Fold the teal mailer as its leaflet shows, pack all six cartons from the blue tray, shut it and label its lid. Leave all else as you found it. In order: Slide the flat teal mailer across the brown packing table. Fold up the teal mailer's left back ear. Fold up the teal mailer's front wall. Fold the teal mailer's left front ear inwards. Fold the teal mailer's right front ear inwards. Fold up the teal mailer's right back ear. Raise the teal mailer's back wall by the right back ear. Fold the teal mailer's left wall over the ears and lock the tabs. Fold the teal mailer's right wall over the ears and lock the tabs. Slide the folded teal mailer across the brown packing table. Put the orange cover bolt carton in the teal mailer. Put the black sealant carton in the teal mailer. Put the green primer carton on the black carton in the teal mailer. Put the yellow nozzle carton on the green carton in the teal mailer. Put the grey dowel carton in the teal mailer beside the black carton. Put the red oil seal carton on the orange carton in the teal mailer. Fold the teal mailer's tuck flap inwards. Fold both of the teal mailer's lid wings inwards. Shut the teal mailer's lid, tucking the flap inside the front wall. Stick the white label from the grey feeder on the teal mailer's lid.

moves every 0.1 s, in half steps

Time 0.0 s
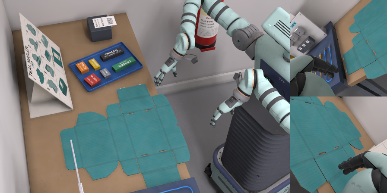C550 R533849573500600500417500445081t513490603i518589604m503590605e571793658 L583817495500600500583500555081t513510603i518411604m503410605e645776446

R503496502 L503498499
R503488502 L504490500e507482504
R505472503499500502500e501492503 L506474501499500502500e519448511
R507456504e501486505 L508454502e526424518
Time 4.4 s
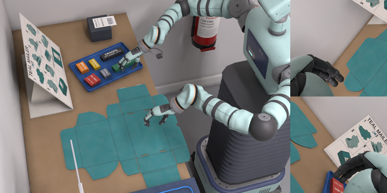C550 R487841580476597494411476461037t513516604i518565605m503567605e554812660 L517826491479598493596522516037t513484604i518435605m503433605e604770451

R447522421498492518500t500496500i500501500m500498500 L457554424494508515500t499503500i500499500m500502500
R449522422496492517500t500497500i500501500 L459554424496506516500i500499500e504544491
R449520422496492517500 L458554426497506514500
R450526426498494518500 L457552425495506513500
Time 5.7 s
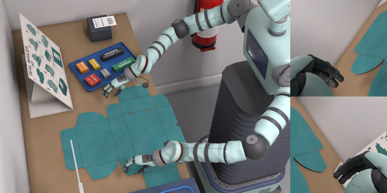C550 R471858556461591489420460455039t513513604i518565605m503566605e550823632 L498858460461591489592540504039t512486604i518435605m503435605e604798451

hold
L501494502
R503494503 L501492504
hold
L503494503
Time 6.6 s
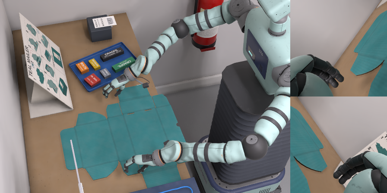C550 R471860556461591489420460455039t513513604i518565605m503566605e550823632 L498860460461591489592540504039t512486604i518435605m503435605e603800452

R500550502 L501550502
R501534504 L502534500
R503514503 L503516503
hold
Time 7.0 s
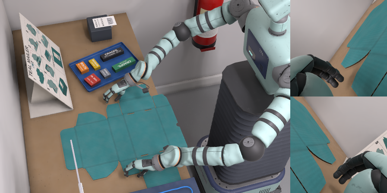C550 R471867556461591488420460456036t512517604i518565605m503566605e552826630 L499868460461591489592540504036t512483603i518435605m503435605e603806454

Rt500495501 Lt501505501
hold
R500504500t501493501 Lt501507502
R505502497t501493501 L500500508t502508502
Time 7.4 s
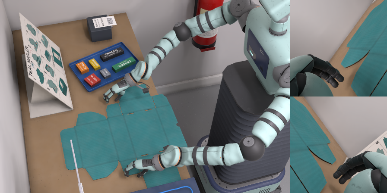C550 R471867556461591488420460455035t512517604i518565605m503566605e551826630 L499868461461591489592540505035t512483604i518435605m503435605e603806454

R510498494t501492501 L502498515
R514496501500500498500t502491501 L507498522500500498500t503509501
R517498514501500496500t503491501 L514500528501498496500t504509501e496492499
R519500533501500494500t503491501 L520500538501500494500t504510500
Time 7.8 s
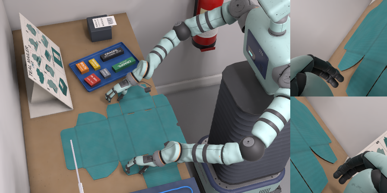C550 R474867557463592489419462455038t513514604i518565605m503566605e552827632 L500867465463592489593538505038t511485605i518435605m503435605e603805453

R522502545502500490500 L524502545502500490500t504510500
R525502549503500488500 L525502549503500488500t505509500
R524504551505500489500t499493500 L524502551505500489500
R524504551505500489500 L524504551505500489500t505506500
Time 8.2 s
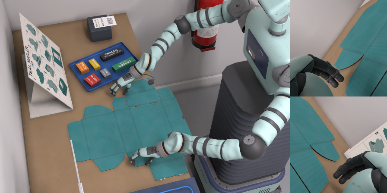C550 R479867568470595491416470454041t515512605i518565605m503566605e553826642 L505867475471595491595530506042t512489604i518435605m503435605e602802453

R525504549503500488500 L525504549503500488500
R521504542502500490500t498494500e505484536 L522504543502500490500
R517504533502500492500t497495500 L516502535504500493500t504504500
R511502521 L509502521t504503501
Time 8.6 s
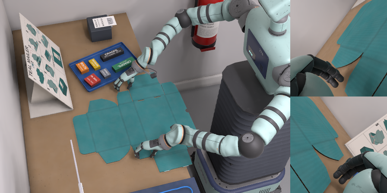C550 R483868576477597493414476454041t514511605i518565605m503566605e555823651 L509868483477597493597524506043t514491604i518435605m503435605e601801454

Lt503502501
Rt498496500 L503502503t503501501
Rt498497500
R502498500t498493499i500504500m500504500 L503500503500502502500t501500500i500503500m500502500
R505480495502494500500t498486499i500510500m500510500 L502488500501506506500t499493499i500508500m500508500
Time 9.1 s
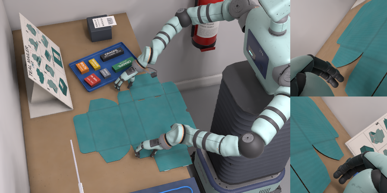C550 R483868576477597493414476454043t513510605i518566605m503566605e555822651 L510868484477597493597524506041t514489605i518435605m503435605e601800454

R513464489504486499500t498479498i500515500m500515500 L502476499503512511500t499489499i500505500m500509500
R522470479504476499500t500488499i500512500 L503476497504518516500t499489499i500505500m500504500
R528484468505468497500t501497500m500507500 L505486495505522520500t499496500i500504500m500503500
R529494464507466498500t502503501 L504494493507524522500t500497500
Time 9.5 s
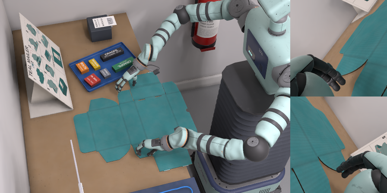C550 R487863571479598493423479440075t511494603i518581605m503581605e552818652 L509864483466594500594534494024t513479604i518442605m503442605e607801450

R529498464507466498500 L503498495507526522500t500499500i500501500m500501500
R529498466505464495500 L501498494505524522500t501490497i500506498m500504499
R529498466505464495500 L502498492505524520500t500499500i500501500m500500501
R529498464505464497500t500501500 L503498495507524520500t500493499i500505499m500502500
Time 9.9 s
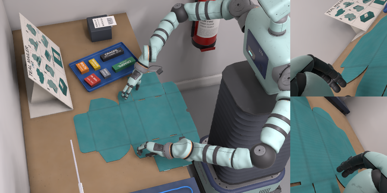C550 R494863563483598493442484420073t513496604i518581605m503582605e549813649 L509864482453587511585549479015t513474603i518447604m504445605e613809448

R529498464505464497500 L503498495507522520500t499503501i500497501m500499500
R529496464507464496500 L503498495503514513500
R531496464507466496500 L502498499i500497501m500499500
R531498466505466497500 Lt500502501
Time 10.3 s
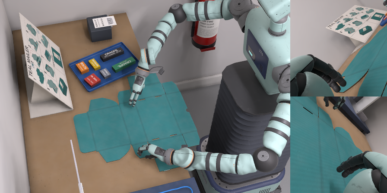C550 R500863555488599494465490407072t513497604i518581605m503582605e546810644 L509864481446582519577557472019t513476604i518445605m503444605e617816449

R529498466505464497500
R529498464507464496500
R529498464507466496500
R529498466507466498500
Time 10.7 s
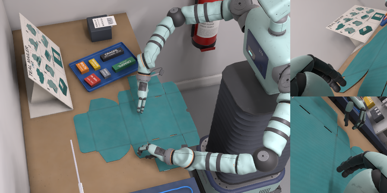C550 R506864547492600496491495401072t513497604i518581605m503582605e544810636 L509864481446582519577557472020t513477605i518444605m503444605e617816449

R531498466505464497500
R531498464505464497500
R528498468507468498500
R517496482504480499500
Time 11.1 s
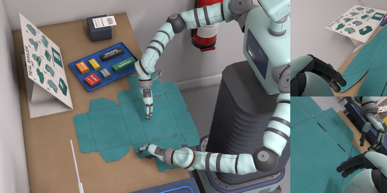C550 R512864539495600498518499402072t513497604i518581605m503582605e544810626 L509864481446582519577557472020t513477605i518444605m503444605e617816449

R507496496
hold
hold
hold
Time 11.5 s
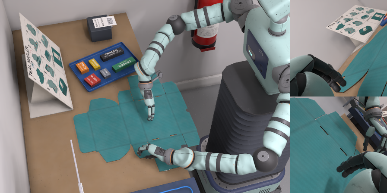C550 R513864539495600499521500402072t513497604i518581605m503582605e544810624 L509864481446582519577557472020t513477605i518444605m503444605e617816449

hold
hold
L504498501
hold
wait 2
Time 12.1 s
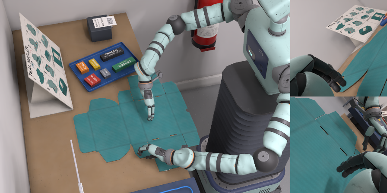C550 R513864539495600499520500402072t513497604i518581605m503582605e544810624 L509864481446582519577557472020t513477605i518444605m503444605e617816449

R503516497
R504532493
R503532495
R502526499502498500500
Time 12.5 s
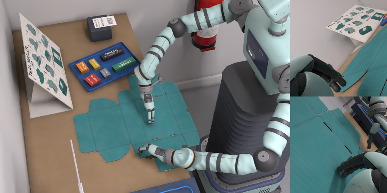C550 R513869537495600498520499402072t513497604i518581605m504581605e545813622 L509864481446582519577557472020t513477605i518444605m503444605e617816449

R503516503
R503516503502500499500
R501516502
Rm501501501
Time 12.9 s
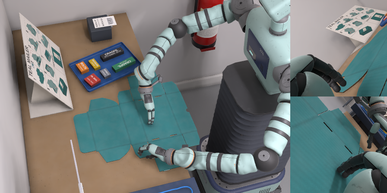C550 R513869537496600498520499402072t512496604i517581605m503581605e545814621 L510864482446582519577557472020t513477605i518444605m503444605e617816449

Ri501501500 L498500501
Rm501502501 L498512501501500502500
L499524504
Rt501501501i501501500 L498518510
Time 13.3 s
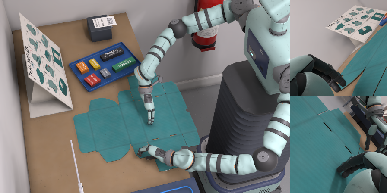C550 R513869537496600498520499402072t512496604i517581605m503581605e545814621 L509867482446581520577558472020t513477605i518444605m503444605e617820451

L494504515
Ri501502500 L494494515t500502500
Rt501501500m501503501 L495488513
L497478512
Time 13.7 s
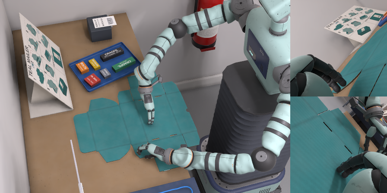C550 R513869537495600498520499402071t513497605i518581606m503581605e545814621 L508867484445581520577558472021t510478605i518444605m503444605e616820452

L497468514t503499500
Ri501502499m501504501 L495460521t505498500
L492452531t506497500
Rt501502500 L489452543t509495500
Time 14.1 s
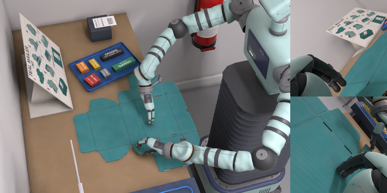C550 R513869537495600498520499402072t513496604i518582605m504580605e545814621 L507859488445582519577558472025t506482604i518444605m503444605e614814450

L485458554t511495500i500498500m500498501
Ri499499501 L481472561501502496500t514495500
Rm501506502 L478484556498500493500t508499500i500497500m500497500
Rt500503501i499499500 L478490548494500490500t499502500i500497500m500497500
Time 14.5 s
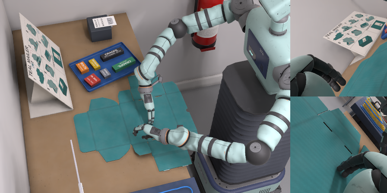C550 R513869537495600498520499402073t513496604i518582605m504581605e545814621 L504853499448583519578556471023t517478604i518442605m503442606e607808452

Rm500505502 L477498542491500485500t496503500e442442527
L476504539490502481500t496505500i500496500m500496500
L476510537487500476500
Rt500503500 L478518538486500474500t499503500
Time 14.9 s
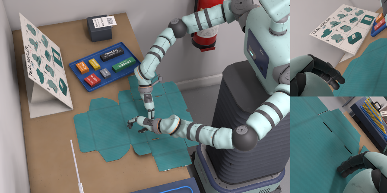C550 R513869537495600498520499402072t513497605i517582605m504581606e545814622 L499855508459591513584542467031t513482604i518438606m503438605e593795460

L481524535483500475500
L485530529487500478500t500501500
Rm500505501 L490534522490500483500
L494534515492500490500
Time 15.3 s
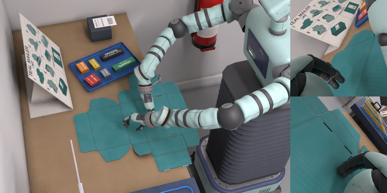C550 R513869537495600497520498402072t513497604i517582605m504582606e545814622 L496862514474597504590525464034t513484604i518437606m503437605e582785474

L498532510
L499520504
L501502496
Rt499502501m500505500 L508470477
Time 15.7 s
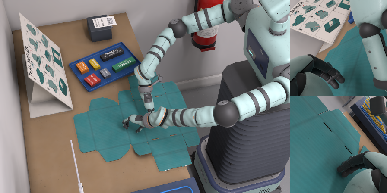C550 R513869537495600497520498402072t513497604i517582605m504582606e545814622 L496866516476597502590523463034t513484604i518437606m503437605e580787477

L513446456
Rm499505500 L520452437
L522462429t500503500i500498500m500498500
L520442453502500500500t500508500i500492500m500492500
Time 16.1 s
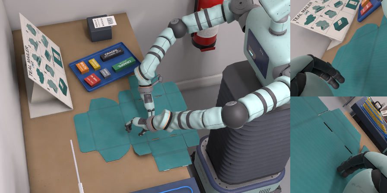C550 R513869537495600498520499402072t513497605i517582605m503581605e545814621 L499856503476597502590524464035t513484604i518437606m503437605e585778469

Rm500506501 L524422487501500502500t500511500i500489500m500489500
L553450509504498507500m500492500e549486444
L586490517509498513500e572548415
Rt499502500 L599506516510496517500e583576415
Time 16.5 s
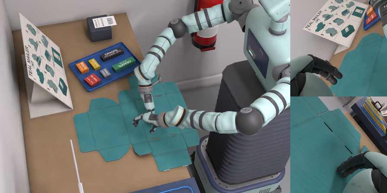C550 R513869537495600498520499402071t513498605i517582605m503582605e545814621 L511847504470595505589530466055t513494605i518427606m503427605e597775456

L601510515510496519500e583578432
L603516517510498519500e581576446
L602516519510498517500e580570458
L602516519512496517500e578566468
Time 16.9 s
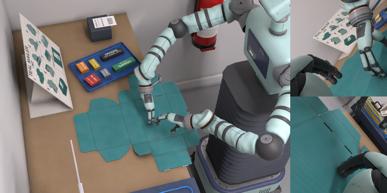C550 R513869537495600498520499402072t513497605i517582605m503581605e545814622 L533849507457590510585544470056t513495605i518426606m503427605e615791443

L602516521512496519500e576562475
L599520526510498517500e569562486
L592522535509498515500e556564497
Rm501507501 L573530557507498512500e526578513
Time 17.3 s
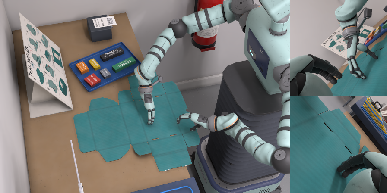C550 R513869537495600498520499402072t512497605i517582605m503581605e545814621 L555853513446583515579556476056t513495605i518426606m503427605e629804440

Rt500502500 L549536578504498507500e496592532
L532540588e480596547
L522538586e475588553
L511522554
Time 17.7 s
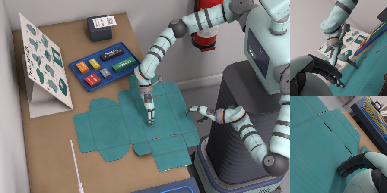C550 R513869537495600498520499402072t513497604i517582605m504582605e545814621 L563862531443581516578559478056t513495605i518426606m503427605e626824449

hold
Rt499502500 L500500500
hold
hold
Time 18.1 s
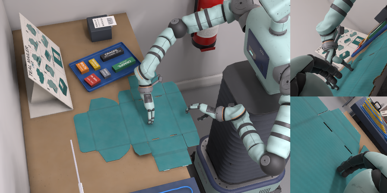C550 R513869537495600498520499402072t513497604i517582605m504582605e545814622 L563863534443581516578559478056t513495605i518426606m503427605e626826451

hold
Rm500507501 L499498498
Rt499502501 L497500495
hold
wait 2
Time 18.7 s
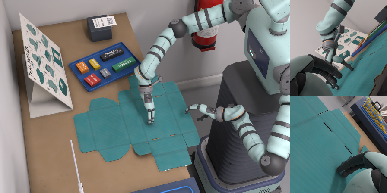C550 R513869537495600498520499402072t513497605i517582605m503582605e545814622 L563863533443581516578559478056t513495605i518426606m503427605e626826451

L493458494t500497500i500501500m500502500
L483422484t500492500i500507500m500508500e484448473
L461442459500502500500t500488500i500511500m500512500e487428468
Rm500507500 L438478435500504500500t500488500i500511500m500512500e500428467
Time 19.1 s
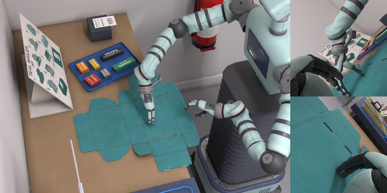C550 R513869537495600498520499402072t513497605i517582605m503582605e545814621 L558852529443581516578559477043t513488605i518432606m503434606e624816446

L428496423t500490500i500512500e507436471
L426500422500502498500t500497500i500506500m500506500e505448479
Rt499502500 L426500422500504498500t500497500i500505500m500504500e503458486
L428500423t500500499m500501500e500468492
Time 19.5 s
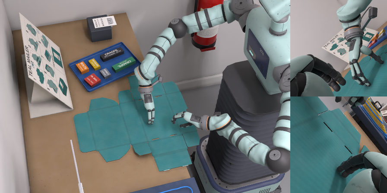C550 R513869537495600498520499402072t513497605i517582605m503581605e545814621 L542852512445581518577558475025t513480605i518443606m503443606e625804441

L428498423500502500500t500493499i500506499m500502499e497478495
L428500423500502500500t500498500i500501500m500501500e492490500
L428500425500502500500t500497499i500503499m500502499
L428500425500504500500t500500501i500498500m500501500
